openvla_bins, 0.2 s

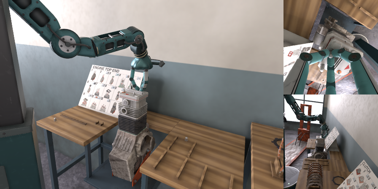R -6 -31 853, -6 95 32, -54 24 -81, 7, tips 0 -12 153, 10 6 152, -9 5 152. Base. Camera 485, 4 -95 -32

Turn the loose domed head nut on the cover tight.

129 127 129 127 154 135 0 128 128 128 128 128 128 128 128 128 128 128 128
